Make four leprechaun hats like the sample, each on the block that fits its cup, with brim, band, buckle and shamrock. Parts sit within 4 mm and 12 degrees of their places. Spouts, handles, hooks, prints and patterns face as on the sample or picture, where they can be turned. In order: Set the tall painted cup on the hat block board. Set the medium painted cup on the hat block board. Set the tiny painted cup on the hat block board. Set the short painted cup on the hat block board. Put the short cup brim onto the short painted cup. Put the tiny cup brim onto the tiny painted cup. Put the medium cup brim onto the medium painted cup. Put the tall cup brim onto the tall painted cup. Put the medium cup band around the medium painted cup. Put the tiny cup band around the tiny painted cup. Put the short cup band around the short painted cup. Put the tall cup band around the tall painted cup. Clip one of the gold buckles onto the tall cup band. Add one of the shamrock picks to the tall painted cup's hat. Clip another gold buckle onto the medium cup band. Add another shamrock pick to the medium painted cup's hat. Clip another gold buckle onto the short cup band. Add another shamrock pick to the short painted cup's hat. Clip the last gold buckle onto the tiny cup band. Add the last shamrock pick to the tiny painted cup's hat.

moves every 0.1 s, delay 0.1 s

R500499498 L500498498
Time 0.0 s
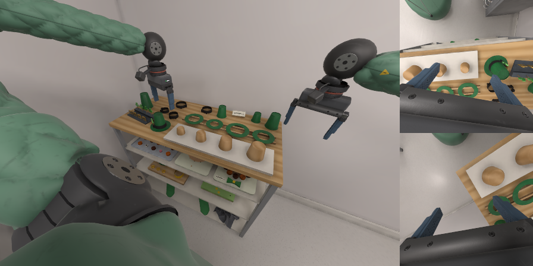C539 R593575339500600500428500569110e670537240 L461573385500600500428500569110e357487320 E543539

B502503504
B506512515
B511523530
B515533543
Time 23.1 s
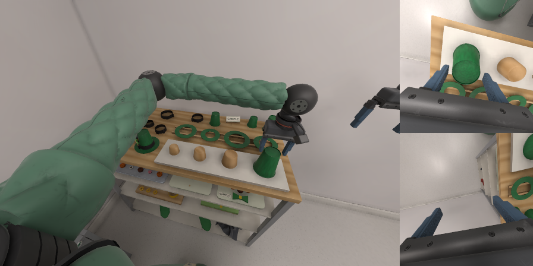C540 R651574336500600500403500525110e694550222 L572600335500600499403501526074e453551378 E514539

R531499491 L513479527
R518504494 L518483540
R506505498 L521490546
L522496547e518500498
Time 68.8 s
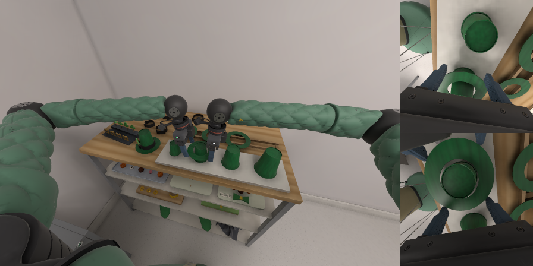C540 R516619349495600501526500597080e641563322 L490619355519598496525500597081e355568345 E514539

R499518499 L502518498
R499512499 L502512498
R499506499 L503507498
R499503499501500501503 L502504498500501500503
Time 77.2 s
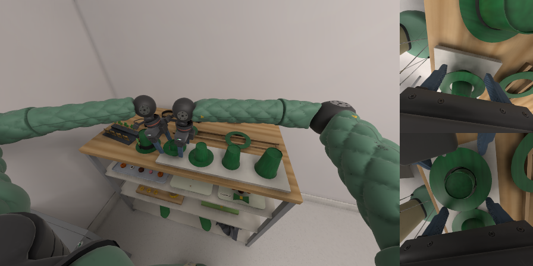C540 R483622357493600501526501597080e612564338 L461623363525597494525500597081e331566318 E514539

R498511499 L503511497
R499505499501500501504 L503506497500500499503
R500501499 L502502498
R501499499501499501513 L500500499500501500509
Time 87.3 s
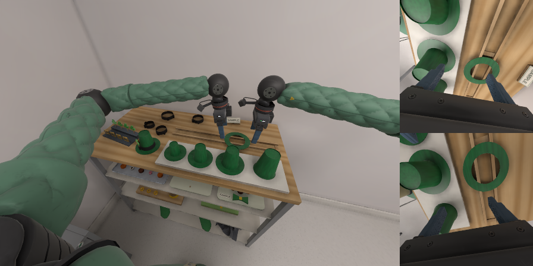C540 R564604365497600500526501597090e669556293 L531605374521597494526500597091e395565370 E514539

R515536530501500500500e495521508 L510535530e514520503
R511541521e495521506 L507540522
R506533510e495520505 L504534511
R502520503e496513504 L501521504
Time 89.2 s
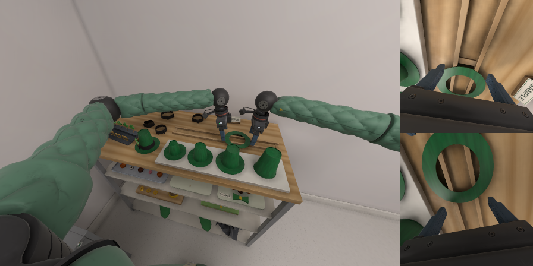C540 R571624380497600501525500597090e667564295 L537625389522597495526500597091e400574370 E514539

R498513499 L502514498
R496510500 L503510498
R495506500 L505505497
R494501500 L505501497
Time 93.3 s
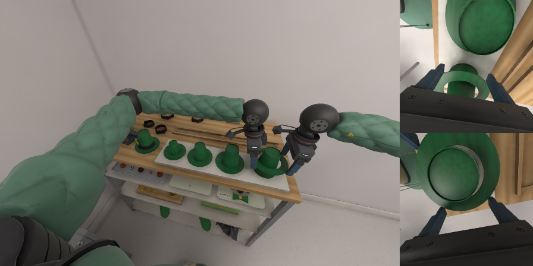C540 R587616330497600501526500597090e689561254 L557617338521598494526501597091e426570377 E514539

R497520499 L501520498
R496511499 L501511499
R497506499500500501503 L501506499500499499503
R498502499 L500502499
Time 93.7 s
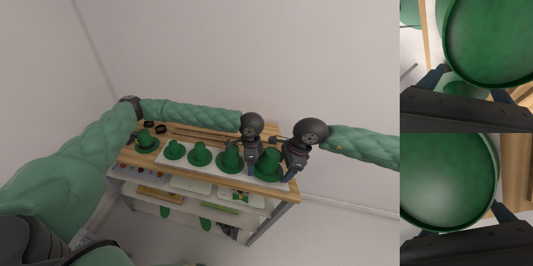C540 R587626330497600501526500597090e688565253 L557627338521598494526501597091e425576377 E514539

R499500499500500501512 L499500499500500499512
R500498499 L497499500
R501498499
hold
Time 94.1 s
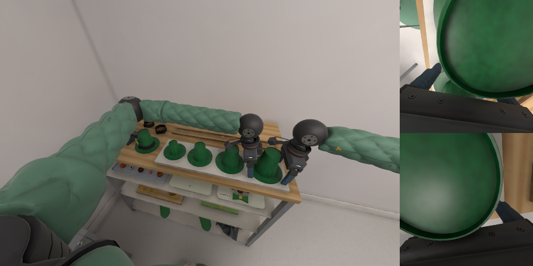C540 R587627330496600501526500597102e689566253 L557628338521597493526501597103e425577377 E514539

hold
hold
R499492499e499495503 L498492499
R499484499 L495485500
R499472500 L486477502501500501500
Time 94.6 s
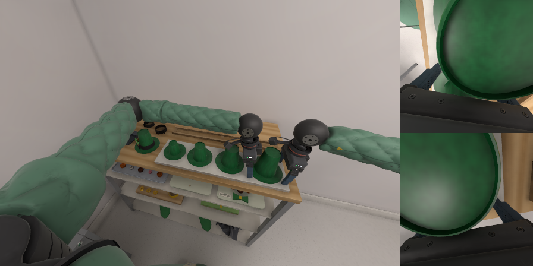C540 R588626330496600501526500597102e689565252 L557627338522597493526501597103e424576376 E514539

R497464501500499500487 L476472505e479481499
R495453504500498500500 L463470509501499501500
R493446506500497499500 L452472511500500502500
R489448510500496499500 L446476513500500503500
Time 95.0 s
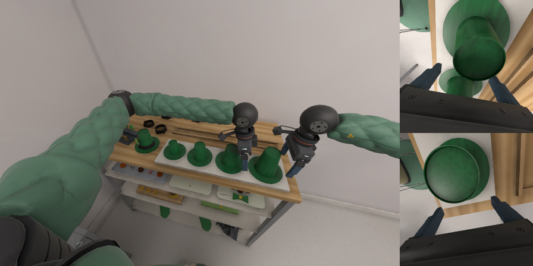C540 R587612331496600501524500597096e688559254 L547616340520598495525500597103e415568376 E514539

R486455514500495500500e489479526 L445479513
R481464521500493500500e486484534 L444481514501500502500
R477473527500491500500e482489541 L443483514501500503500
R472488531500489499500e478496547 L443484513501500503500
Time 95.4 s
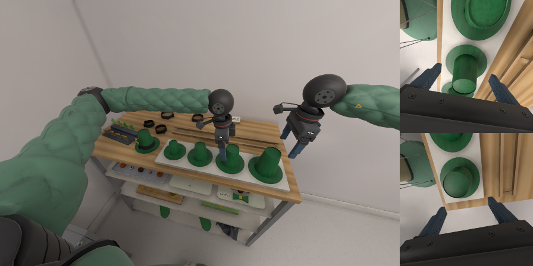C540 R582593337497600501517500599089e685551263 L526608346518598495525500597103e392563369 E514539

R471499534500488499500e476499547 L444486513501500503500
R468508537500487499500 L443486513500500503500
R465510541500486500500 L442485514500500503500
R464512541500485500500 L443487513501500503500e453494466
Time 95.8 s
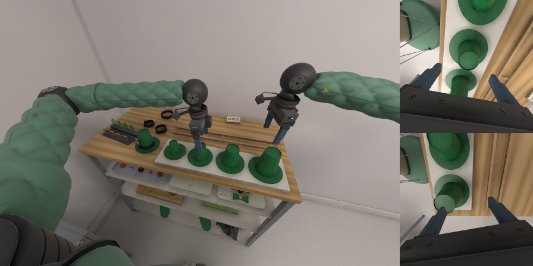C540 R573591349497600500503500600089e676549282 L505603351514599497525500597103e369559357 E514539

R464512541501485500500 L444488513501500503500e455493464
R465512541501486500500 L444487513501500503500e459494463
R466512542501486500500 L445486513
R466512541501485500500 L445486513501500503500
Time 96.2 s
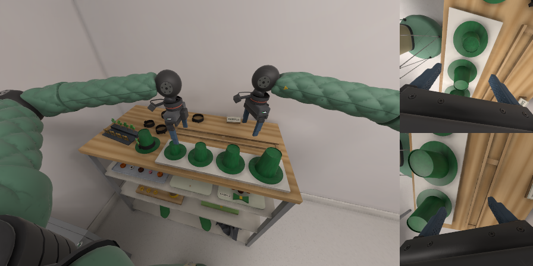C540 R558597367498600499481501598089e663552301 L482598357511599497525500597103e349556341 E514539

R466512541501485499500 L445487513501500503500
R466512543501485500500 L444486513501500503500
R467511542501486500500 L445487513501500503500
R466512542501486500500 L444486513501500503500
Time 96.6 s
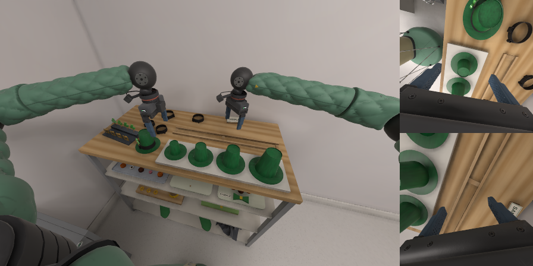C540 R542603387499600498458501591089e647555317 L456592364507600498525500597103e334556323 E514539

R465512542501485500500 L445486513501500503500
R466512541501485500500e451505531 L445486513501500503500
R467513541501485500500 L446486513501500503500
R467513542502486500500 L446487512501500503500
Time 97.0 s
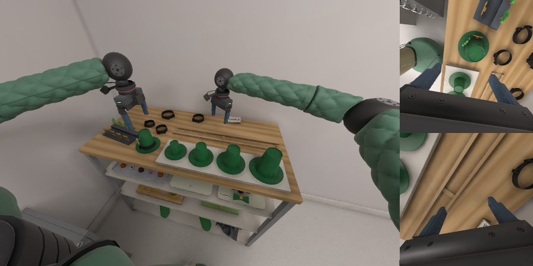C540 R528609405499600498440501580089e629557330 L432587370504600499526500597103e324555306 E514539

R467513542502486500500 L451488511501500503500
R466513542501485500500 L463490509
R466514542501485500500 L477492505
R469514540502486500500 L490495502
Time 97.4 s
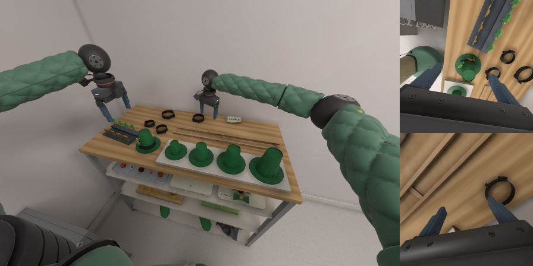C540 R513615423500600499424501565089e609559340 L412583376501600500526500597103e319555295 E514539

R472514536502488500500 L498497500
R480512525501491500500
R487510515501494500500
R497504506
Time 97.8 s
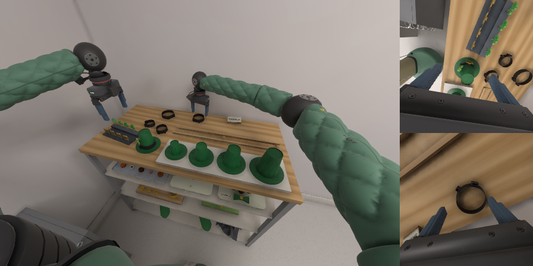C540 R501621438500600499414501551089e588562345 L410582376500600500526500597103e319555293 E514539

hold
hold
hold
R500498499
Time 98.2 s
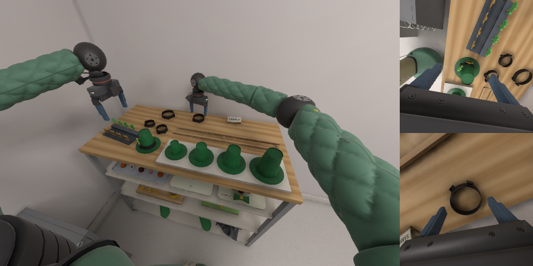C540 R500623440500600500413500549089e586563346 L410582376500600500526499597103e319555293 E514539

hold
R501498499
R502497498 L502498498
hold
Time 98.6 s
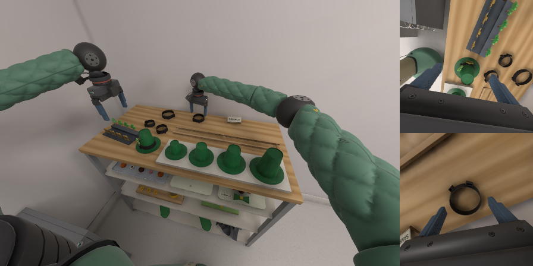C540 R500623440500600500413500549089e586563346 L410582376500600500525499597103e319555293 E514539

hold
hold
R501506499
R502513498
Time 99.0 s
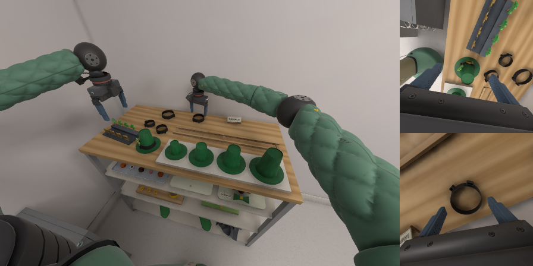C540 R500622440500600500413500549089e586563346 L410582376500600500526499597103e319555293 E514539

R502515498 L501498499
R501511498
hold
R500501498
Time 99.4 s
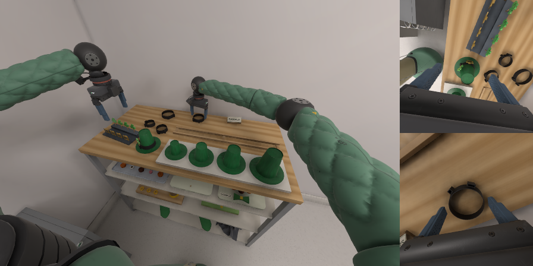C540 R501628440500600500413500549089e586566345 L410582376500600500526500597103e319555293 E514539

R501498499
R501499499500500500497
R501498499500500500496
hold
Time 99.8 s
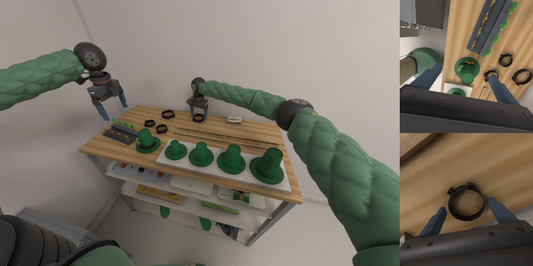C540 R501629440500600500413500549089e586566345 L410582376500600500526499597103e319555293 E514539

R501498499500500500497
hold
R500498498500500500497
hold
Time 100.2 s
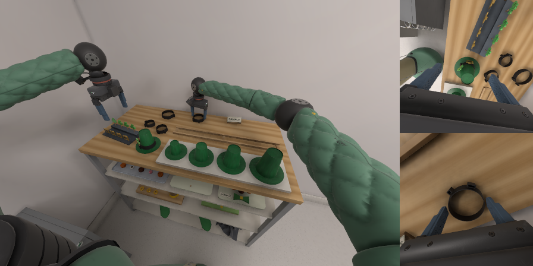C540 R501629440500600500413500549079e586566345 L410582376500600500526499597103e319555293 E514539

R501498499500500500497
hold
hold
R501498498500500501497
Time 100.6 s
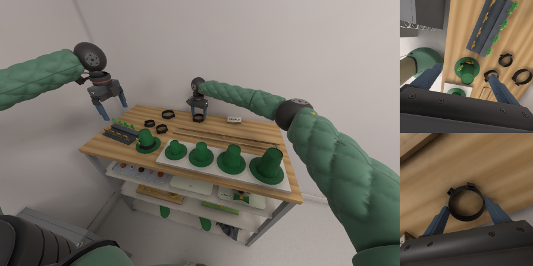C540 R501629440501600500413501549077e586566345 L410582376500600500526499597103e319555293 E514539

hold
hold
hold
R500493498501500500497
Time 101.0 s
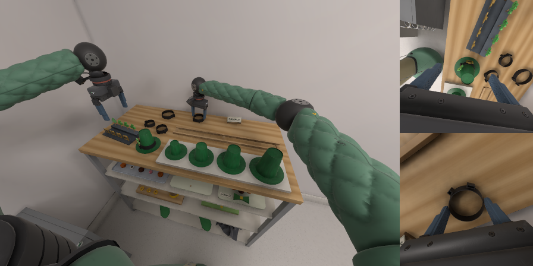C540 R501629440500600499413500549075e586566345 L410582376500600500526499597103e319555293 E514539

R501486496501499500496
R504478489500498500509
R508473481500496500497
R513471470500494500500
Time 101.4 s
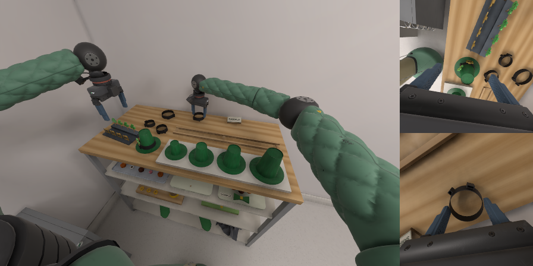C540 R502623437500600500412500547072e589564345 L410582376500600500525499597103e319555293 E514539

R517471460500492500500
R518474454499491500500
R513482467499494500500
hold
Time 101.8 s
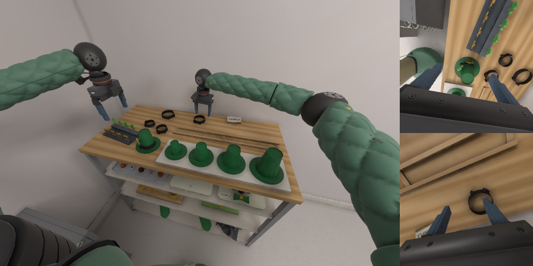C540 R508612421500600500407500537070e604558341 L410582376500600500526499597103e319555293 E514539

hold
R499500501500500500500
R499501506500502500500
R496505513500504500500
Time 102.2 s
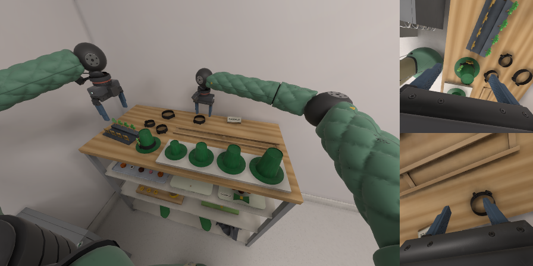C540 R508612421500600500407500537070e607557340 L410582377500600500525500597103e319555293 E514539

R490514525500506500500
R486520534500508500520
R488520528500506500500
R493517516501504500500
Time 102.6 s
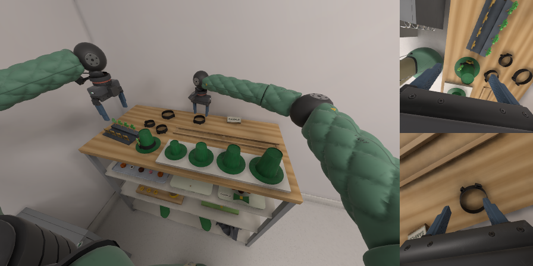C540 R503619432500600499411501546070e597560343 L410582376500600500526499597103e319555293 E514539

R499509505
hold
hold
hold
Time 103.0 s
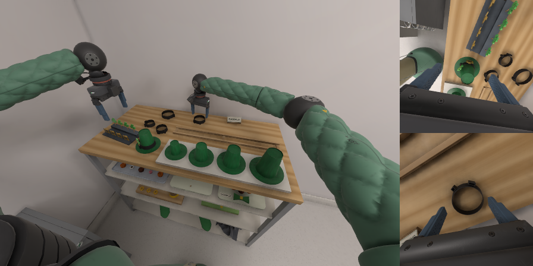C540 R503623435500600500412500547090e592563344 L410582376500600501526499597103e319555293 E514539

hold
hold
hold
hold
R500505499
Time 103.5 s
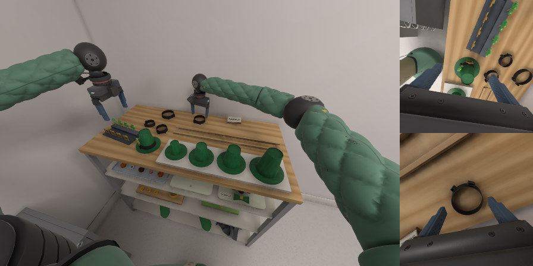C540 R502623435500600500412500547090e592563344 L410582376500600500525500597103e319555293 E514539

R500512500
R500514500
R500510500
R500505499
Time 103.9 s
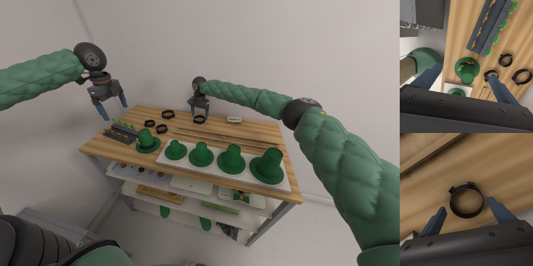C540 R502627435500600500412500547090e591565344 L410582376500600500526499597103e319555293 E514539

hold
hold
R501498498500500501497
hold
